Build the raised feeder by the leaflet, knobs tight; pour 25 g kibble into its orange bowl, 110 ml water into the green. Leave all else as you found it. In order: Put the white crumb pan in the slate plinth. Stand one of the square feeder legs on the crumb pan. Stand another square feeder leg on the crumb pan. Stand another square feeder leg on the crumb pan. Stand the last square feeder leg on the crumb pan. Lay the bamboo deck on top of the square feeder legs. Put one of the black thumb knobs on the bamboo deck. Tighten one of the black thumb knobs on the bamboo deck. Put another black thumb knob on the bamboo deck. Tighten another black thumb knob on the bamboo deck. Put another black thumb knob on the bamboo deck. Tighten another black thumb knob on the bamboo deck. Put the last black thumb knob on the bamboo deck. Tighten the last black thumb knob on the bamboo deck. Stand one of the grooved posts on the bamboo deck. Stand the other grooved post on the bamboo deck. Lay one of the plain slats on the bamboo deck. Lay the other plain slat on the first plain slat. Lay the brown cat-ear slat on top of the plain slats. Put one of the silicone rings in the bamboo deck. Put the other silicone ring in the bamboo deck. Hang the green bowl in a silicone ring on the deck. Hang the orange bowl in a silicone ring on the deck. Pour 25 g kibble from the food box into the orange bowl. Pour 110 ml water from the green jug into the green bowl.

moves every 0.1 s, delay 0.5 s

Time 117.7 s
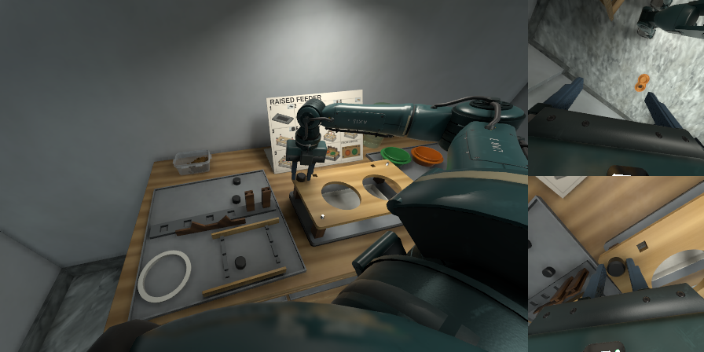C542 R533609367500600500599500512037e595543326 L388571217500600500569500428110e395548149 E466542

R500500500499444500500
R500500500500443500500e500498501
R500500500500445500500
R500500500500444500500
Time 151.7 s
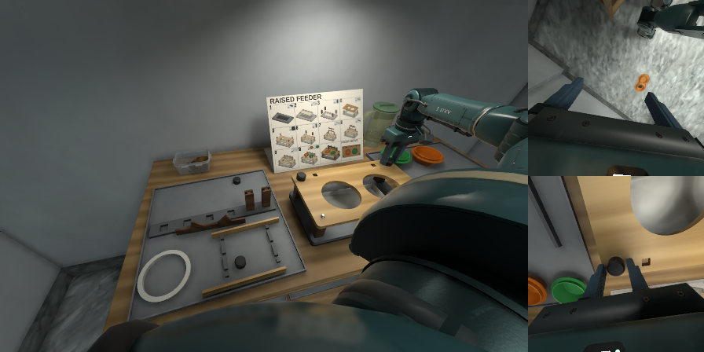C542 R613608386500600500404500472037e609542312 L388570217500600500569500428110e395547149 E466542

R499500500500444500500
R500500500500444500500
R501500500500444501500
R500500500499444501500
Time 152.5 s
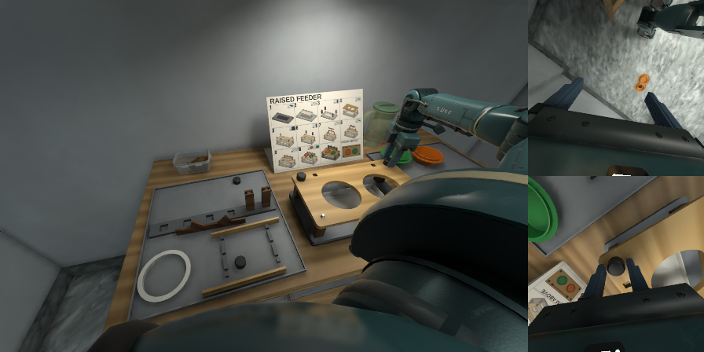C542 R613608386500600500512500401037e610542312 L388570217500600500569500428110e395547149 E466542

R500500500499444500500
R500500500500444500500
R500500500500444501500
R500500500500444501500
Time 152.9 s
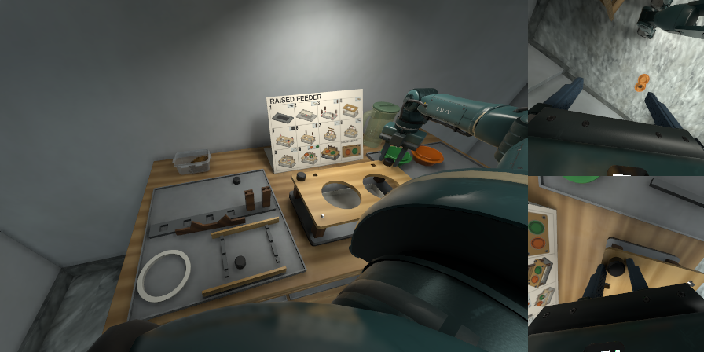C542 R613608386500600500581500442037e610542312 L388570217500600500569500428110e395547149 E466542

R500500500500445500500
R500500500499444500500
R500500500499444500500
R500500500499445501500
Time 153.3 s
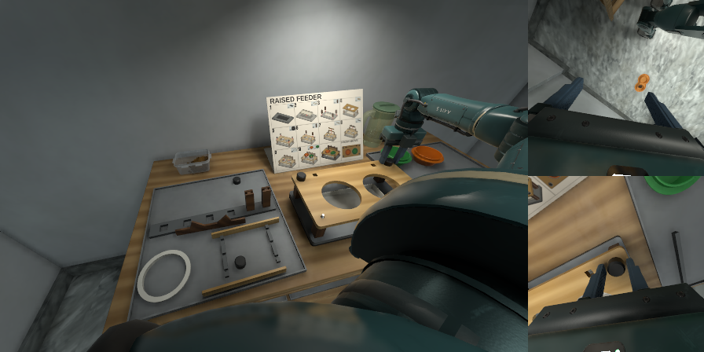C542 R613608386500600500598500520037e610542312 L388570217500600500569500428110e395547149 E466542

R500499500500444501500
R500500500500444501500
R500500500499444500500
R500500500499444500500
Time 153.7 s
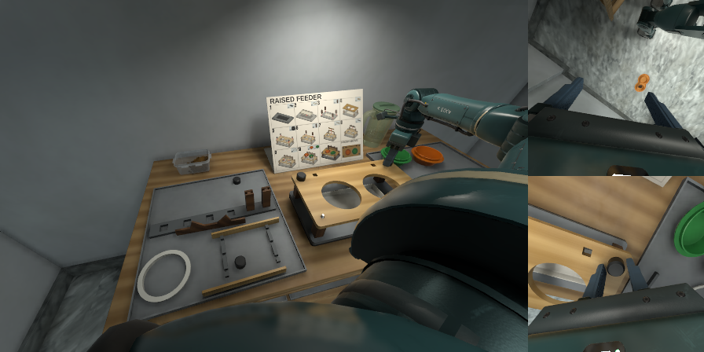C542 R613608386500600499552500585037e609542312 L388570217500600500569500428110e395547149 E466542

R500500500499444501500
R500500500500444501500
R500501500500446500500
R500500500500462500500
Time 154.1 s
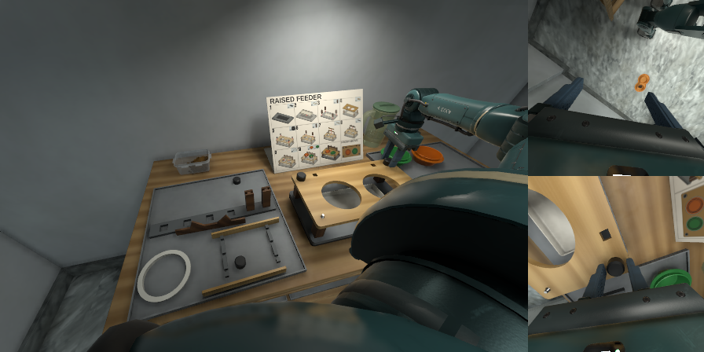C542 R613608386500600500473500596037e610542312 L388570217500600500569500428110e395547149 E466542

R500500500499484500500
hold
R500500500500500500463
hold
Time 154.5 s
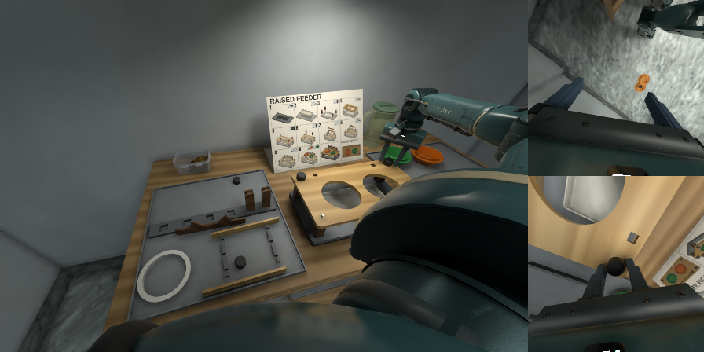C542 R613608386500600500411500546037e610541312 L388570217500600500569500428110e395547149 E466542

hold
hold
R500500500500502500500
R500500500500519500500
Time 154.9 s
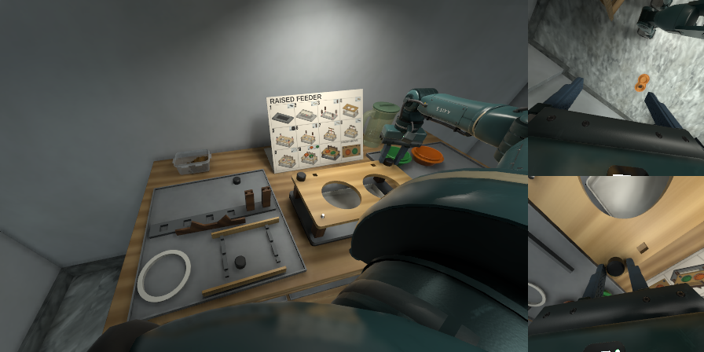C542 R613608386500600499403500524037e609542312 L388570217500600500569500428110e395547149 E466542

R500500500500540500500
R500500500501552499500
R500500500501556499500
R500500500500556499500
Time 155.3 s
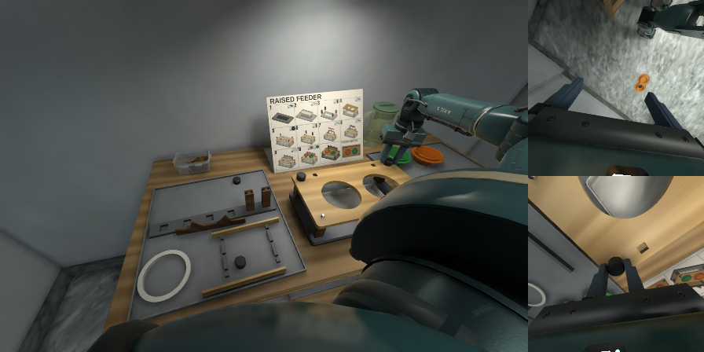C542 R613608386500600500403500524029e609542312 L388570217500600500569500428110e395547149 E466542

R500500500500556500500
R500500500501556499500
R500500500501556499500
R500500500500555500500
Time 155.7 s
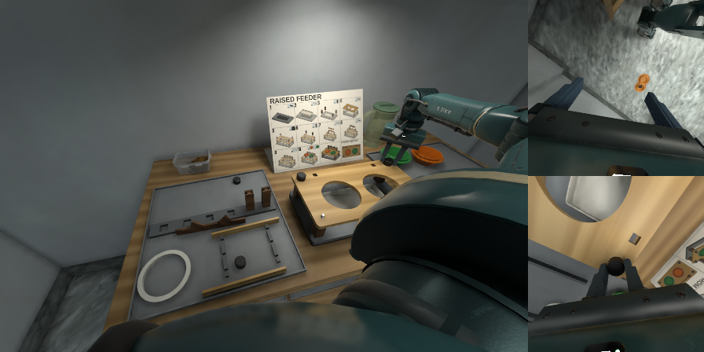C542 R613608386500600500433500574029e610541312 L388570217500600500569500428110e395547149 E466542

R500500500501556500500
R500500500501556499500
R500500500500556499500
R500500501501556499500
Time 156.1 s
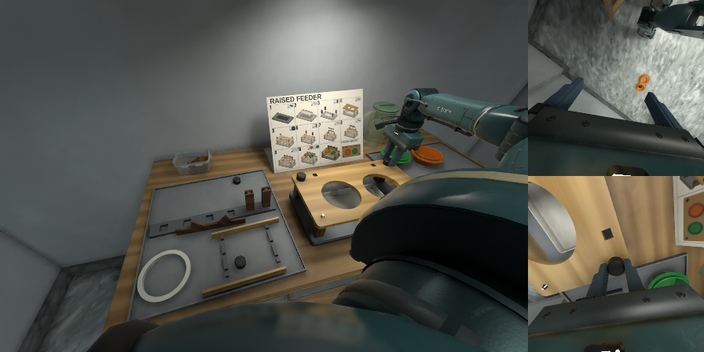C542 R613608386500600500509500600029e610541312 L388570217500600500569500428110e395547149 E466542

R500500501501556499500
R500500500501545500500
R500500500500486500500
hold
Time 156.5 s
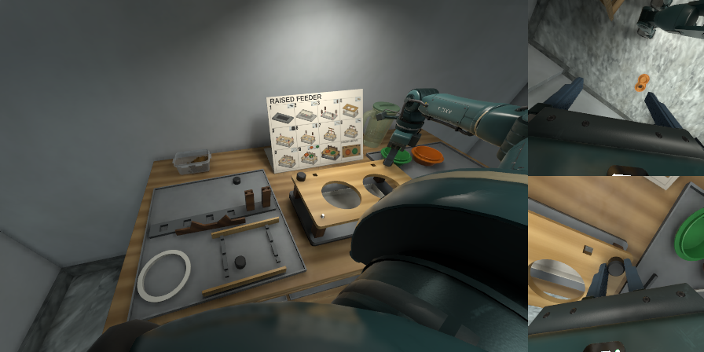C542 R613608386500600499578501562029e609542312 L388570217500600500569500428110e395547149 E466542

R500500500
hold
hold
R500500500500507500500
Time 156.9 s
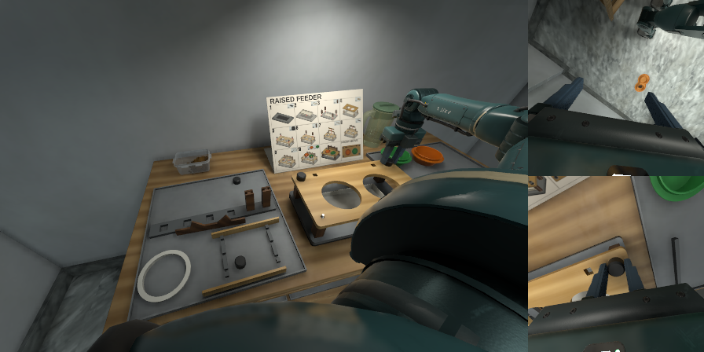C542 R613608386500600500600500504030e610541312 L388570217500600500569500428110e395547149 E466542

R500500500500515500500
R500500500500520500500
R500500500500520500500
R500500500500519500500
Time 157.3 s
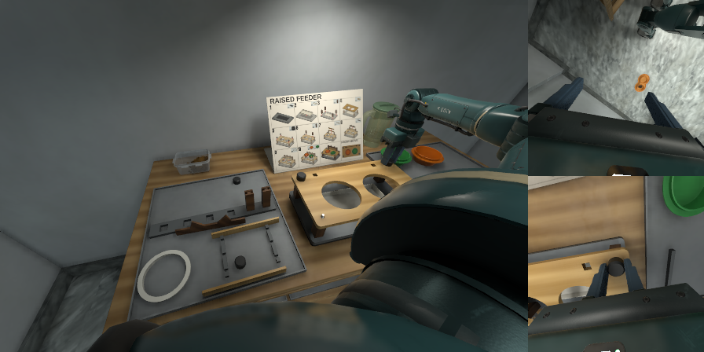C542 R613608386500600500596500528029e610541312 L388570217500600500569500428110e395547149 E466542

R500500500500517500515
R500500500500512500500
hold
hold
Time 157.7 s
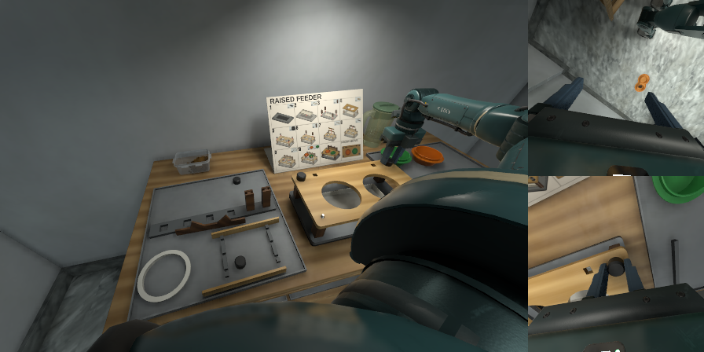C542 R613608386500600500600500505029e610541312 L388570217500600500569500428110e395547149 E466542

R500498500
R499485500
R496473500500498500500
R483476500500492500500
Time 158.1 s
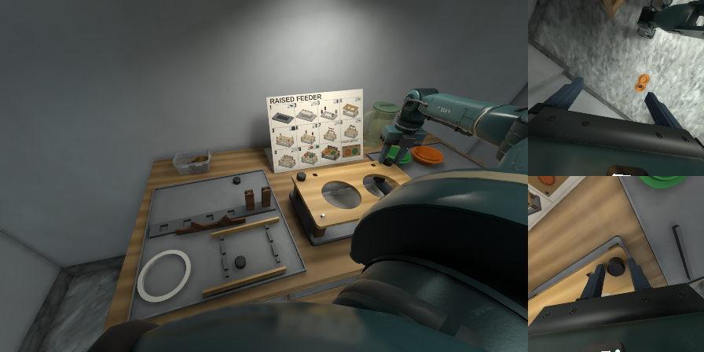C542 R613608386500600500599500489044e610542312 L388570217500600500569500428110e395547149 E466542

R467487501500487500494
R457496501500483500500
R454501501500482500500
R453503501500481500500
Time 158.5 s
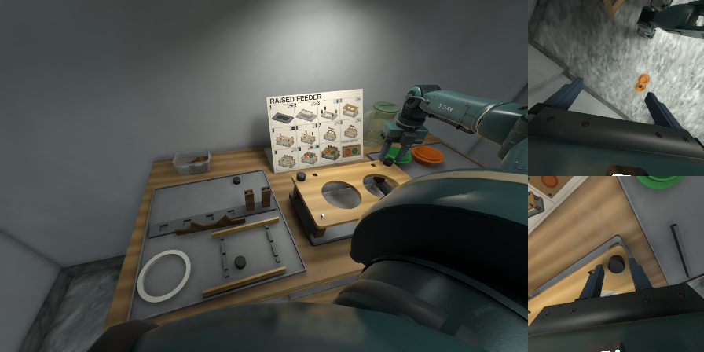C542 R612602386500600500599500490044e610540311 L388570217500600500569500428110e395547149 E466542

R453503501499481500500
R453503501499481500500
R453504501500481501500
R452504501500481501500
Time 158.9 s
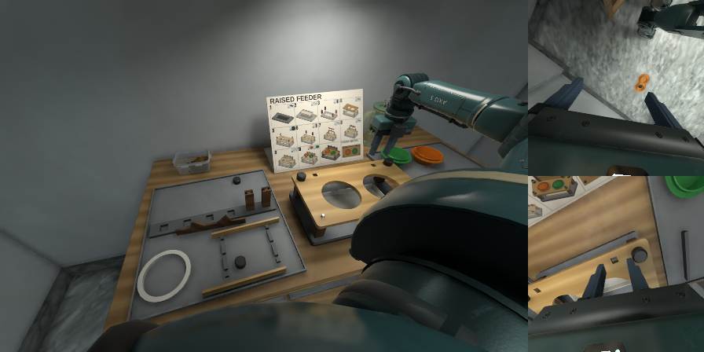C542 R596599386500600500599500513038e609542312 L388570217500600500569500428110e395547149 E466542

R452503501500481500500
R452503501500481500500
R453503501500481500500
R453503501500481500500
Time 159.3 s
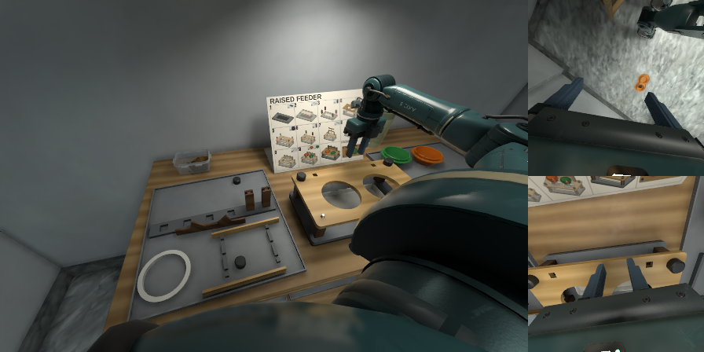C542 R576600387500600500592500540038e604551318 L388570217500600500569500428110e395547149 E466542

R452503501500481500500
R453503500499481501500
R453503500499481501500
R454504501500482500500
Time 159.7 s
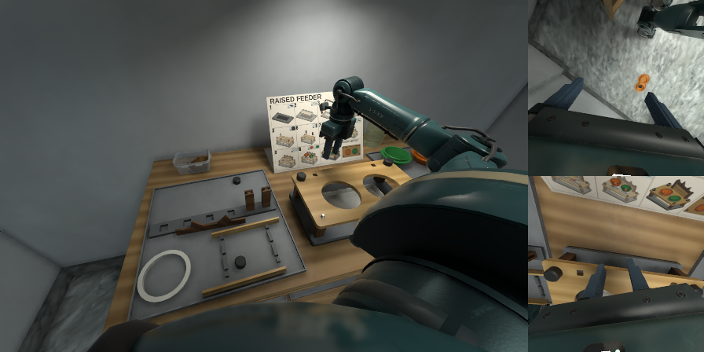C542 R555601387500600500577500564038e594560325 L388570217500600500569500428110e395547149 E466542

R452504501500481500500
R453503501500481500500
R453502501500481500500
R452503501500481501500
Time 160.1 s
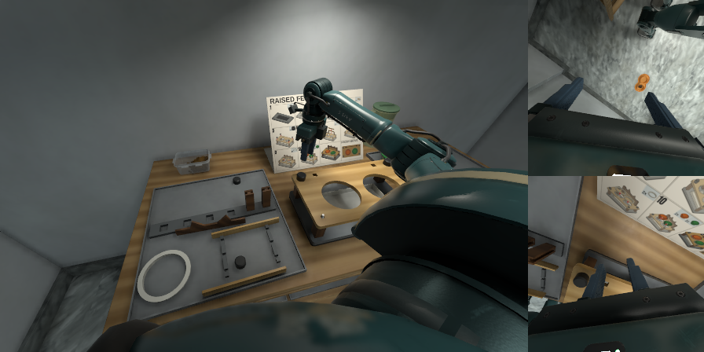C542 R535602388500600499556501583038e582565331 L388570217500600500569500428110e395547149 E466542

R453503501500482501500
R454503501501482500500
R453503501501481500500
R453503501500481500500
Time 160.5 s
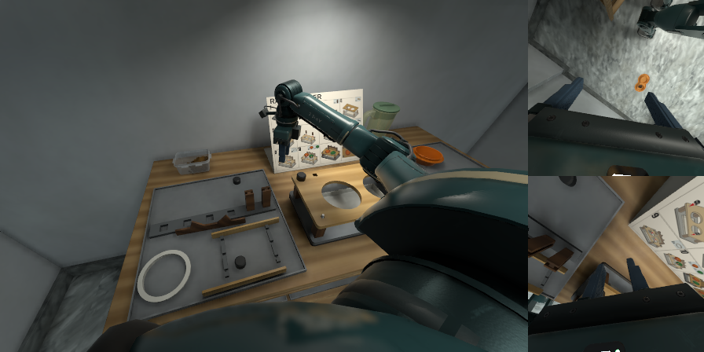C542 R515604388501600499530501595038e566567337 L388570217500600500569500428110e395547149 E466542

R453504501500481500500
R460509501500484501500
R467517500500487501500
R481523500501492500500
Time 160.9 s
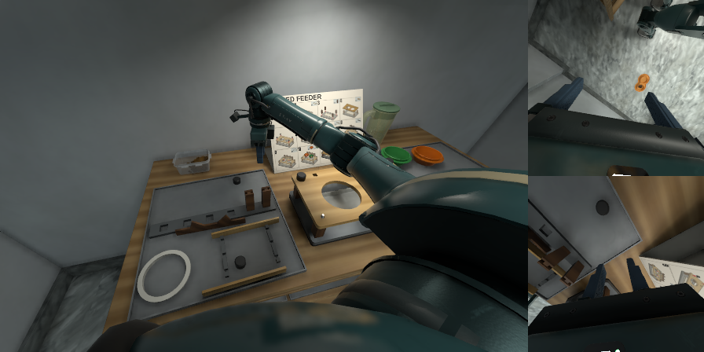C542 R495605388500600500503500600038e550566340 L388570217500600500569500428110e395547149 E466542

R493525500501497500500
R500517500
R500506500
hold
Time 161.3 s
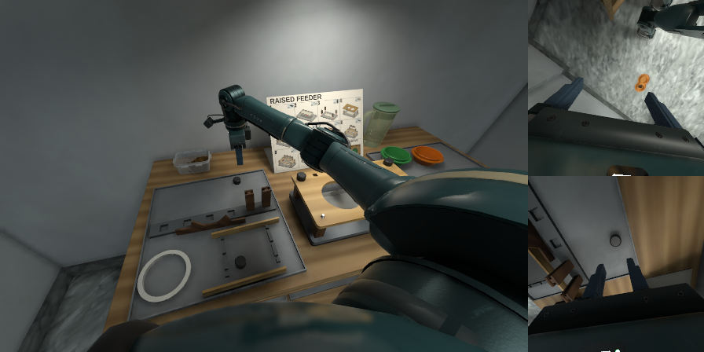C542 R477609389500600499479501598038e533563339 L388570217500600500569500428110e395547149 E466542

hold
R500512500
R500524500
R500530499
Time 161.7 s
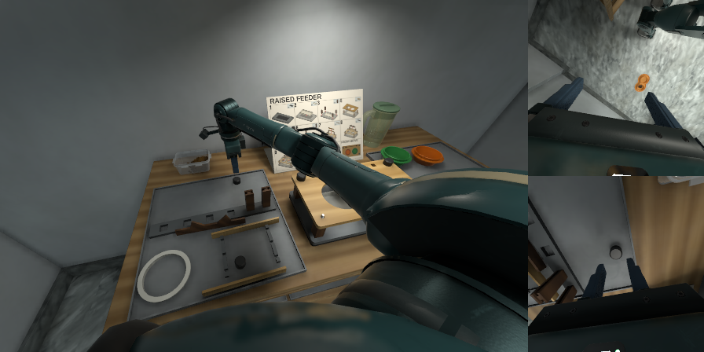C542 R476616389500600500476500597038e531565338 L388570217500600500569500428110e395547149 E466542

R500528499
R500525500
R500521500
R500512500
hold
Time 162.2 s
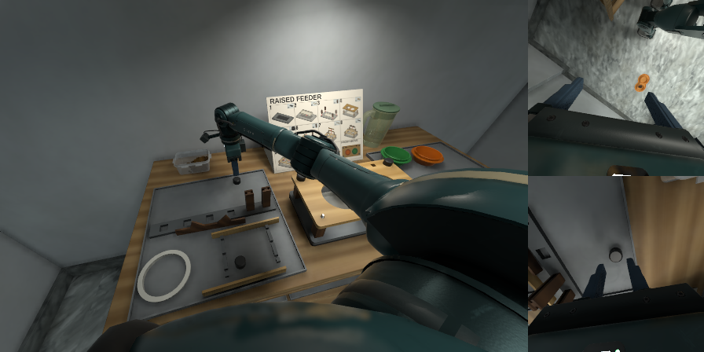C542 R475623389500600500477500597038e530568337 L388570217500600500569500428110e395547149 E466542

hold
R500500500500500500462
hold
hold
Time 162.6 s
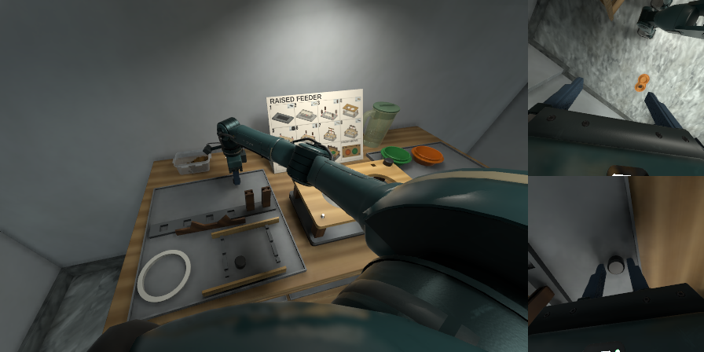C542 R476633388500600500477500597038e528571335 L388570217500600500569500428110e395547149 E466542

hold
hold
hold
R499488498500498500500 L499500499
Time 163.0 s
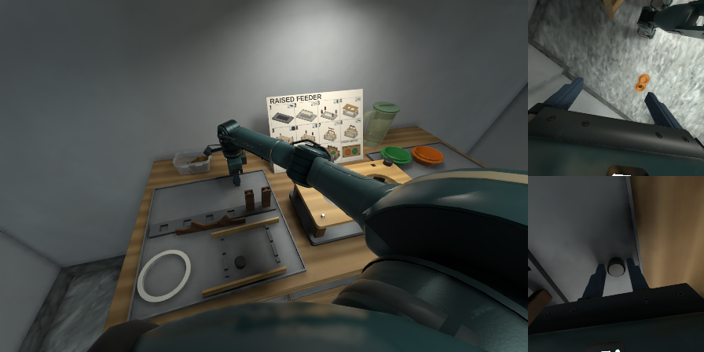C542 R475633388500600500477500597030e528571335 L388570217500600500569500428110e395547149 E466542

R499477495500495500500 L497500499
R499475489500489500500
R499480483499483500500e516503501
R499482480499480500500
R499483480500481500500
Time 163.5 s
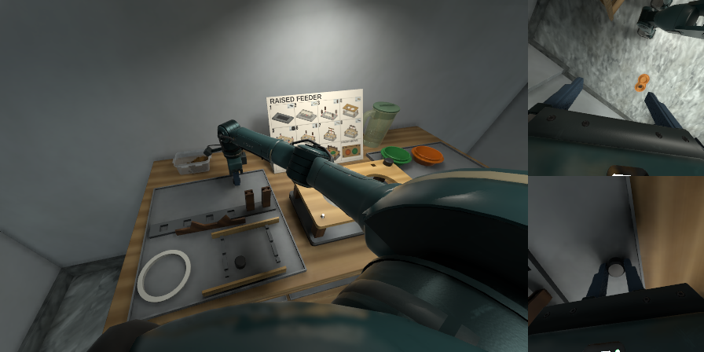C542 R475631388500600500476500597029e529570335 L388570217500600500569500428110e395547149 E466542

R498482479500481500500
R498483480499481500500
R498482480499480500500
R498482481499481500500
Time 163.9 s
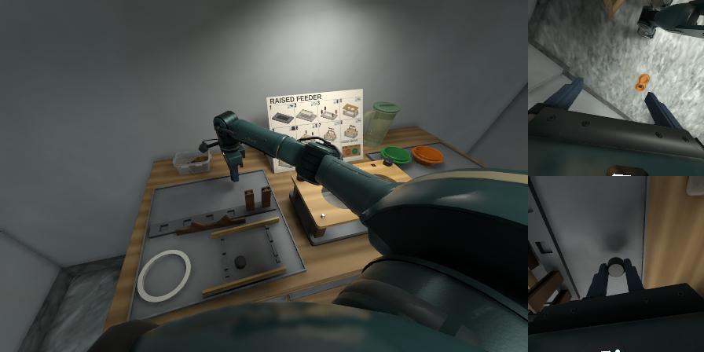C542 R475622382500600500455500589029e535571337 L387570217500600500569500428110e395547149 E466542

R498482480499480500500
R499483480500481500500
R498482480500480500500e506490504
R498482480499480500500e505486505
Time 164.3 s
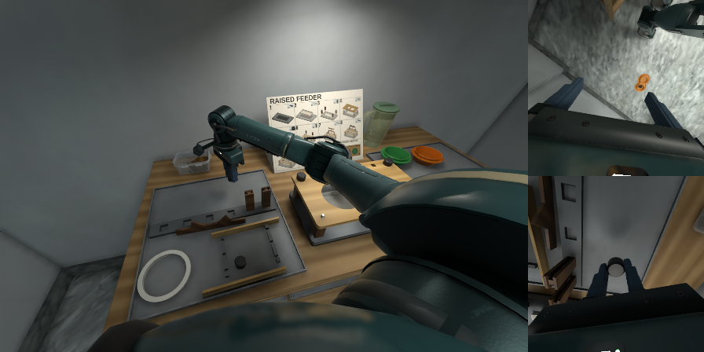C542 R474614373500600500431500573029e540570338 L387570217500600500569500428110e395547149 E466542

R498482481499481500500e505482506
R499483480500481500500e505484505
R499482480500481500500e504481505
R498482480499481500500e503482504
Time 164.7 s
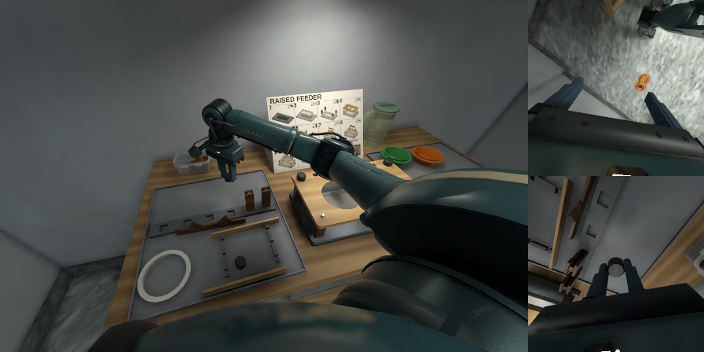C542 R473606364499600501413499550029e543567339 L387570217500600500569500428110e395547149 E466542

R498481480499480500500e501480504
R499483481500481499500e502483503
R498482481500481500500e500482503
R498483480499481500500e499482502
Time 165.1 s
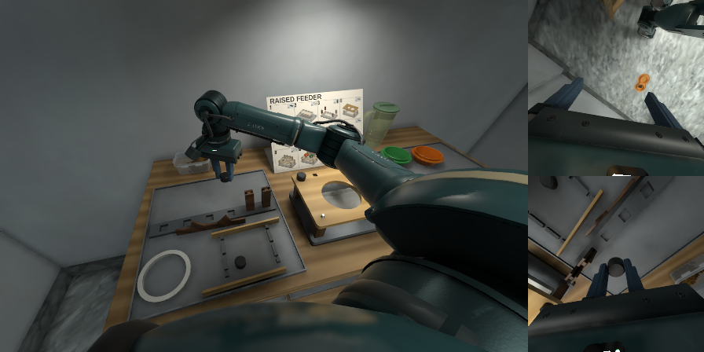C542 R473599356499600501403499523029e545560341 L387570217500600500569500428110e395547149 E466542

R499485484499484500500e500484502
R499489488500489500500e498491501 Le500499500
R499495494500494500500
L500499500
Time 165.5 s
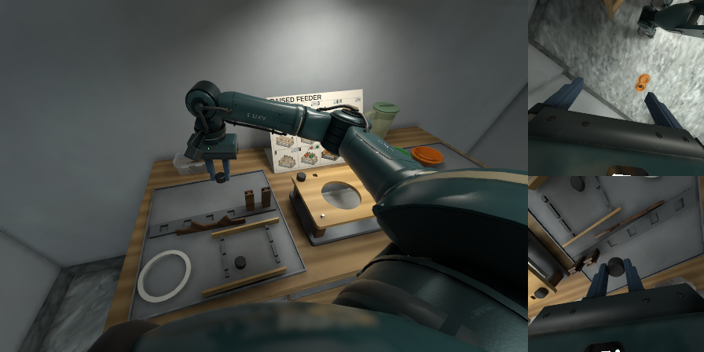C542 R472591348500600501400500494029e546552343 L387570217500600500569500428110e395547149 E466542

hold
hold
B500500499
B500499492
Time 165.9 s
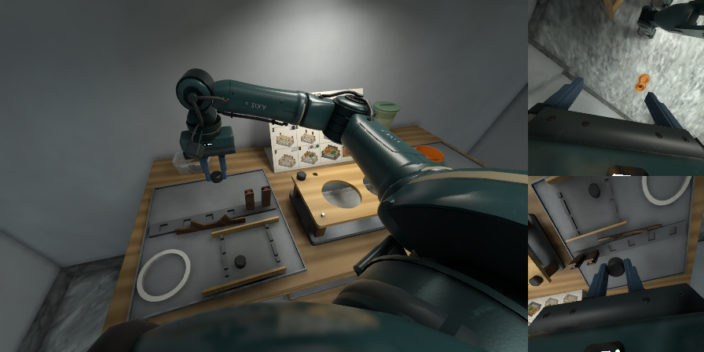C542 R472586342499600500403500476029e545547343 L387570217500600500569500428110e396546149 E466542

B500496480
B499493465
B498491452
B498490441
B498488432
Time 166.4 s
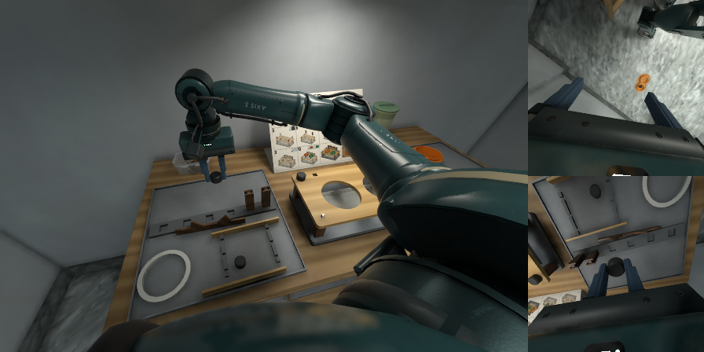C542 R472586342500600500403500476029e545548343 L387570217500600500569500428110e396546149 E466542

B498487427
B497487426
B497488426
B498488431
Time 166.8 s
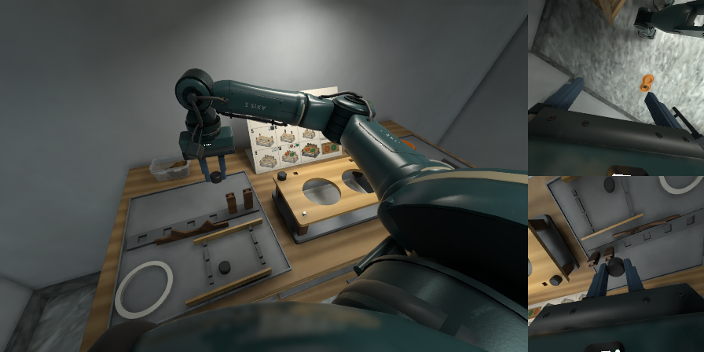C542 R472586342499600500403500476029e545548343 L387570217500600500569500428110e396546149 E466542

B498490441
B498491450
B499494463
B500496477
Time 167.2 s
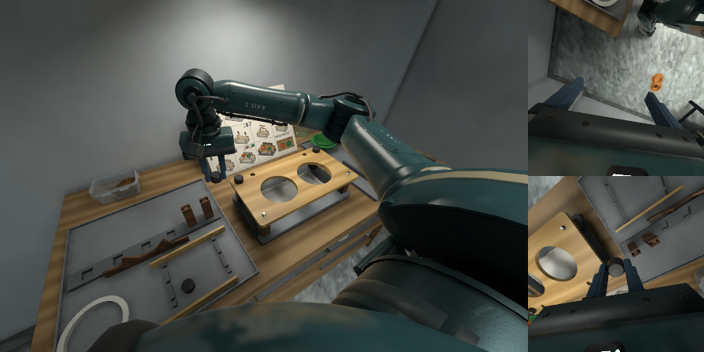C542 R471586342499600500403499476029e545548343 L387570217500600500569500428110e396546149 E466542

B500498490
hold
hold
hold
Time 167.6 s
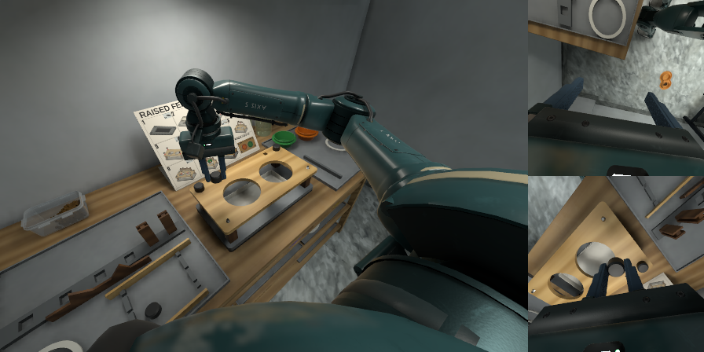C542 R471586342499600500403499476029e545548343 L387570217500600500569500428110e395546149 E466542

hold
hold
R500505495500495500500
R499510490500490500500
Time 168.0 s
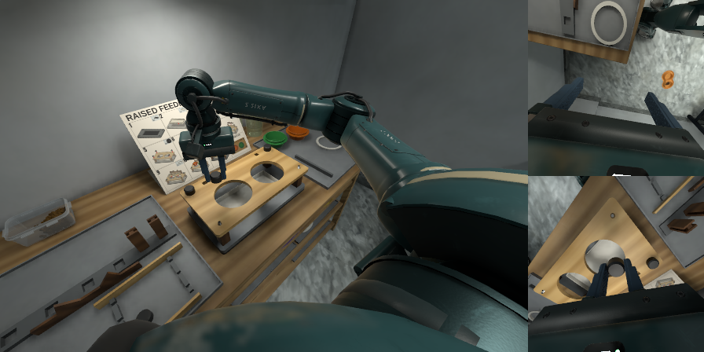C542 R471586342499600500403500476029e545548343 L387570217500600500569500428110e396546149 E466542

R499514485500486500500
R498516483500484500500
R499518482500483500500
R499518482499483500500
R499518481499483500500
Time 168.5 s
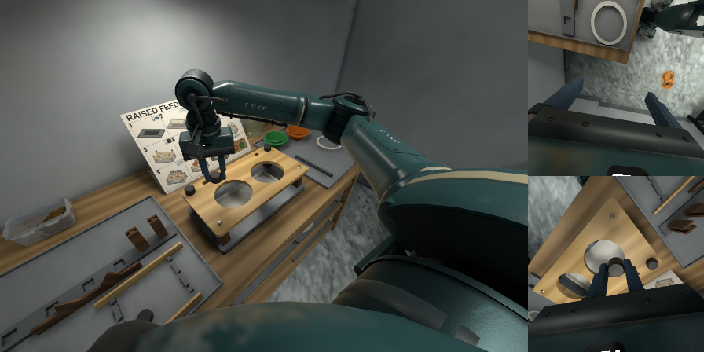C542 R471588341500600500404500472029e545549343 L387570217500600500569500428110e396546149 E466542

R498516483500484500500
R499514486500487500500
R499510490500491500500
R500505494500495500500
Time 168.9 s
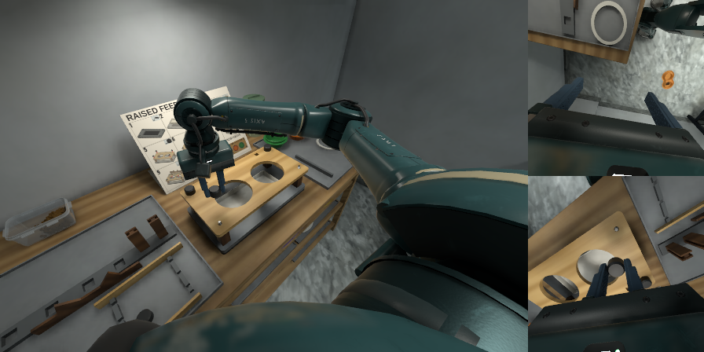C542 R471595334500600500413500450029e545552343 L387570217500600500569500428110e396546149 E466542

R500501498
hold
hold
R501501500
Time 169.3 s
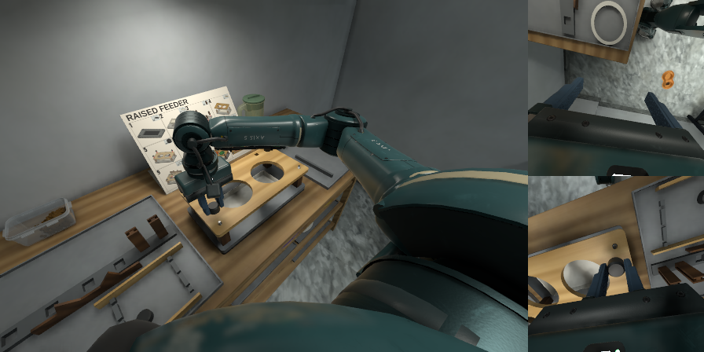C542 R470601327500600500426500433029e544555342 L387570217500600500569500428110e396546149 E466542

R502502498
R503503497
R504503496
R504503496
R504502497501500500500
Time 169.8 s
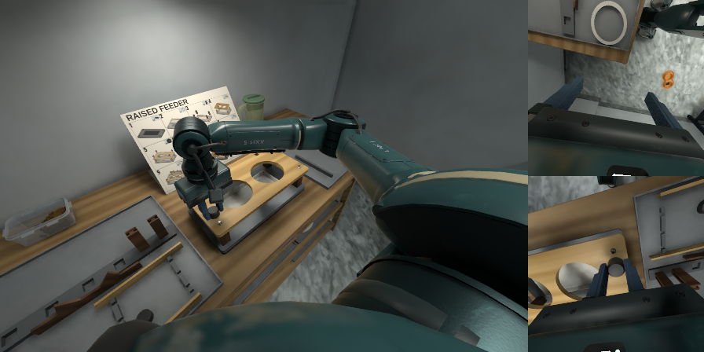C542 R470602326500600500428500431029e544555342 L387570217500600500569500428110e396546149 E466542

R504502497
R504503496
R503503497
R502504498
